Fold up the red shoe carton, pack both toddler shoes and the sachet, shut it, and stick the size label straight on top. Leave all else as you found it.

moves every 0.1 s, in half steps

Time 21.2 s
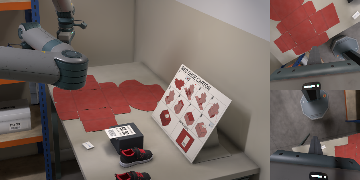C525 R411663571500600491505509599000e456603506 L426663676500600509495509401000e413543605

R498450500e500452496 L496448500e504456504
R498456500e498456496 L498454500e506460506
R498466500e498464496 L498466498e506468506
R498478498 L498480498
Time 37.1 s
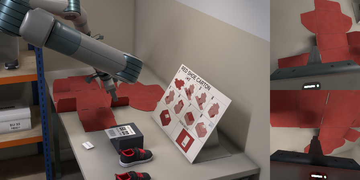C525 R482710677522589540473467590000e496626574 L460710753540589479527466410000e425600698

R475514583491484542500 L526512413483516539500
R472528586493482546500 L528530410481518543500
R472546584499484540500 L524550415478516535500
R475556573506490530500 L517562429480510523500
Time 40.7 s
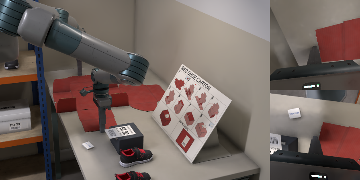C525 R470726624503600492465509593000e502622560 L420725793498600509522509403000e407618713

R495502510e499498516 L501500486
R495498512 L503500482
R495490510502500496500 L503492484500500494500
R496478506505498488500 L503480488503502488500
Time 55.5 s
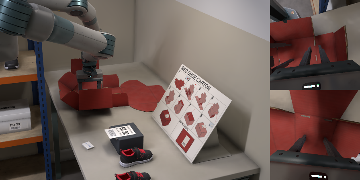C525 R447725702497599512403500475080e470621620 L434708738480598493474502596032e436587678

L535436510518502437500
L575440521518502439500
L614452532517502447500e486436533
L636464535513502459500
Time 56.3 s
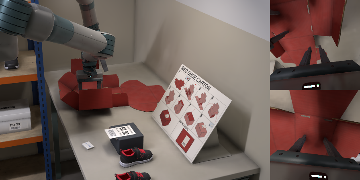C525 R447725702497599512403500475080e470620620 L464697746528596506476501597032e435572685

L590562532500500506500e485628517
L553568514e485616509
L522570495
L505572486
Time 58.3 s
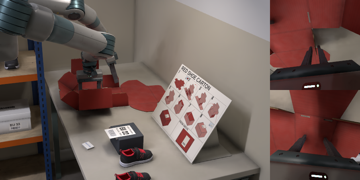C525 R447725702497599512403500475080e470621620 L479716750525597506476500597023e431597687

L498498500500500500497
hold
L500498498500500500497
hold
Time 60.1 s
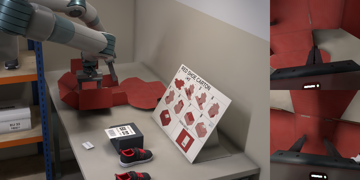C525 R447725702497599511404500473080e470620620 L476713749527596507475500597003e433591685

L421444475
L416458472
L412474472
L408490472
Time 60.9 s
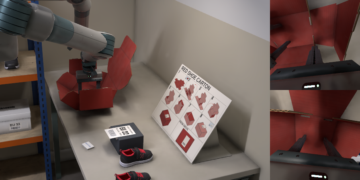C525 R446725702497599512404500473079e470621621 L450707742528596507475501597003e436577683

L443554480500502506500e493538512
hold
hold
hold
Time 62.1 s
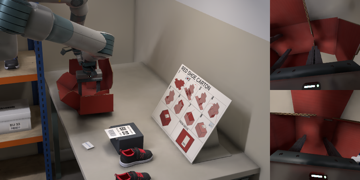C525 R446725701497599512404500473080e470620620 L442712741528596507475500597002e435581684

R486416471504500494500
R473392454511500487500e570428477
R458388435513502481500
R455390427512502475500
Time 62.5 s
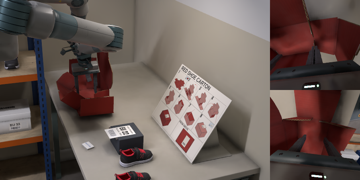C525 R443710695503599517404507473080e480610616 L442712741528596507475500597002e435581684

R447398418500504464500
R444412412489504453500
R448440404485504457500e454454563
R460468405484502467500
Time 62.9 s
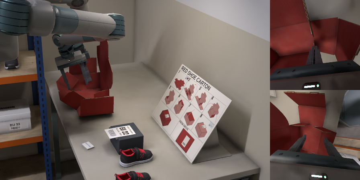C525 R434694681525596515407528475080e479600622 L442712740528596507475500597002e435581684

R479488428489502481500
L494510496500498502500
hold
hold
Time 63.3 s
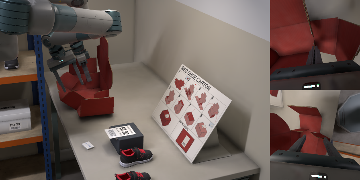C525 R432693673533594511410535474080e476599625 L442712740528596508475500597002e435581684

R498500498
hold
hold
hold
R498502500
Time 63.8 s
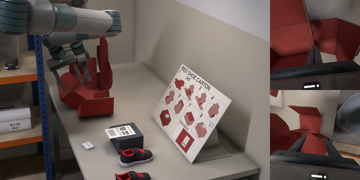C525 R432693672533594510410535474080e476599625 L442712740528596508475500597002e435581683

hold
hold
hold
R500512500498500504500
R500524502496500506500
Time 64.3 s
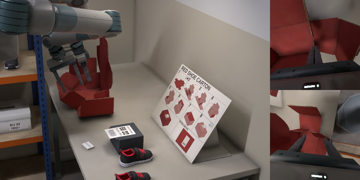C525 R431694673533594510410534474080e476599625 L442712740528596508475500597002e435581683

R504530502495502508500
R506524502497500508500
R522508505
R537494510500500504500
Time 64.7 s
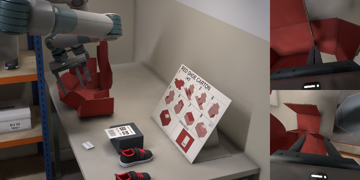C525 R432698673528596508408530473080e477602623 L442712740528596508475500597002e435581683

R551490513498500504500
R555494516497500508500
R557500516497500512500
R555506516497500514500
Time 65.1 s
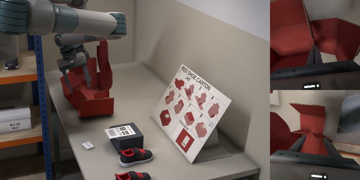C525 R441696676524597506407525473080e483599618 L442712740528596508475500597002e435581684

R555512516495500518500
R551518513495500520500
R549524513492502524500
R545528511492502526500
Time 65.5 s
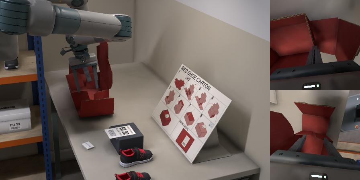C525 R448698678514599503405514472080e488600612 L442712740528596508475500597002e435581684

R535530510494500524500e509522481
R526530506497500518500
R512522503
hold
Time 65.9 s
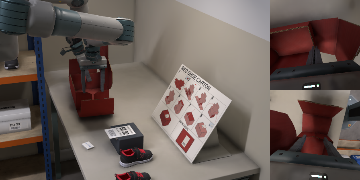C525 R454701679499600500404499472079e489602609 L442712740528596508475500597002e435581684

hold
hold
L494506498498500504538
L494504498
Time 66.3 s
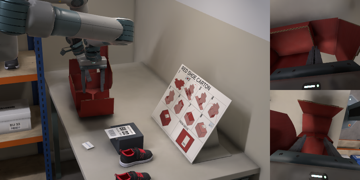C525 R454701679499600500404499472079e489602609 L442712740528596508475500597002e435581684

L494500498
L500484500
L500454498496500506500
L500424498489498511500
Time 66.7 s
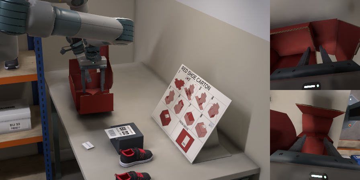C525 R455701680500600500404500473080e489602609 L441711740526596506475500597040e435579683

L500398498485496515500
L498388504483496519500
L481384519477498521500
L459386541472502524500
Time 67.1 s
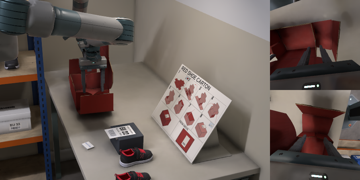C525 R455701680500600500404500473080e489602609 L441696740518598499473506596040e435566683

L443400574476502523500
L437422600485502521500
L442454624497502514500
L449482635505500508500e452532591
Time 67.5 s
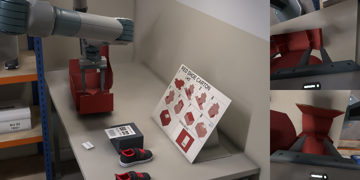C525 R455701680500600500404500473080e489602609 L433679753506599487472514595040e430563694

L460520626508500505500e454564583
L469552602e459588573
L480584565502500498500e462602558
L490604531500500494500e467602542
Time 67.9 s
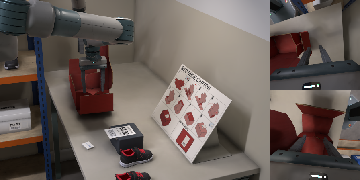C525 R455701680500600500404500473080e490602609 L426685774502599490472511595040e422574707

L500614500499500484500e477600521
L507614478499500478500e483592509
L513588461498498476500e497572492
L517550449493498478500e503536486
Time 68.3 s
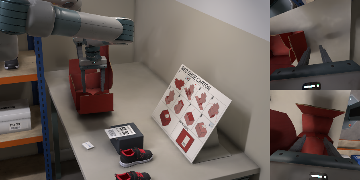C525 R455701680500600500404500473080e489602609 L426702774511599489473514595040e419589710

L520506435485500483500
L523472427477502486500
L525460417471502488500e511490489
L526464411467502490500e509500489
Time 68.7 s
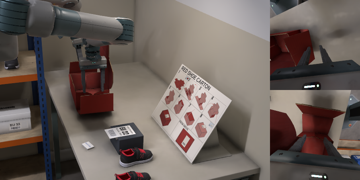C525 R455701680500600500404500473080e489602609 L430702762521595478475527593040e421588708

L528478408470502492500
L526488408478502495500
L524500413
L521506421500500500500
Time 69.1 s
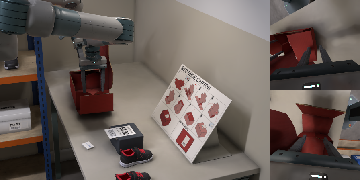C525 R455701680500600500404500473079e489602609 L434699747524590465477541588040e425587703

L518510433512500503500
L516510441522498507500
L513516455533498510500e551480401
L508522466539496513500e547486397
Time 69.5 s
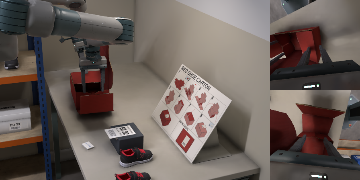C525 R455701680500600500404500473079e489602609 L437701737522594474475531592040e433584689

L503518482531498510500
hold
L498504498506500502497
L498504498500500502496
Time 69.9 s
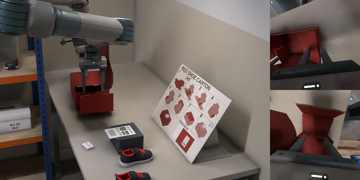C525 R455701680500600500404500473079e489602609 L438703735519598488473517595039e437582679

hold
hold
L498502496498500500503
hold
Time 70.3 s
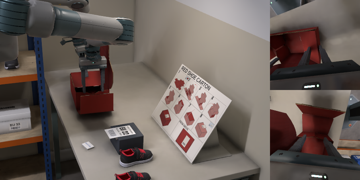C525 R455701680500600500404500473079e490602609 L438703735518598488473517595040e437582679

hold
L514528501517498485497
L528554506534496470500e503530480
L541574511543494455500e499550486
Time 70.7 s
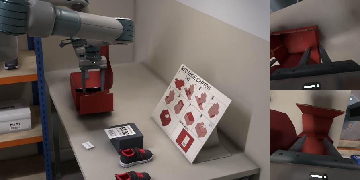C525 R455701680500600500404500473079e490602609 L439705735522597492474514595038e437584677

L547578517540494446500e488578503
L546568529530494446500
L540550537521496447500
L526526536514498463503
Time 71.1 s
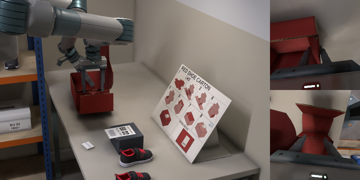C525 R455701680500600500404500473080e489602609 L447717738552585514472501596038e435596678

hold
hold
hold
hold
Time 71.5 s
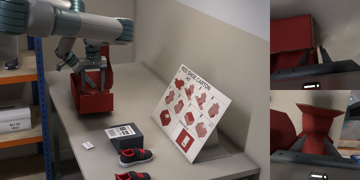C525 R455701680500600500404500473080e489602609 L448719741559579516472501596041e433601680

hold
hold
L500498506500500498467
hold
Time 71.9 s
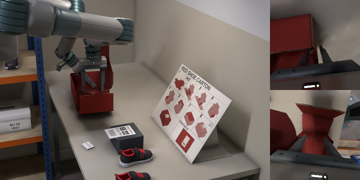C525 R455701680500600500404500473080e489602609 L448719741559579516472501596041e433601680

hold
hold
hold
hold
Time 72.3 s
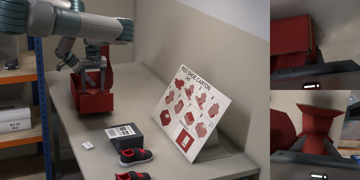C525 R455701680500600500404500473079e489602609 L448719742559579517472500596009e433601680

hold
L502504500
L502512498
L502518498
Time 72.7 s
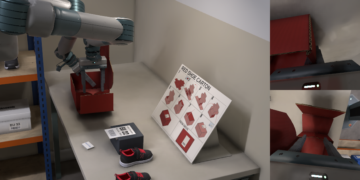C525 R455701680500600500404500473079e489602609 L448720742559579517472500596009e433602681

L500522498
L500530498
L500534498
L500538498
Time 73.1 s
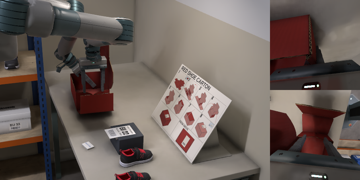C525 R455701680500600501404500473080e489602609 L448721742560578517473500596009e432603681

L500542498
hold
L502536498
hold
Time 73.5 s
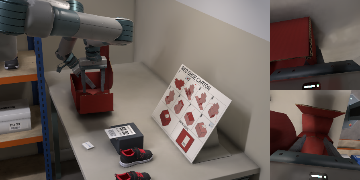C525 R455701680500600501404500473080e489602609 L448722742557581516473500596010e432603681

hold
R498498496510502503460
R501480492524508508500
R501454484533522512500
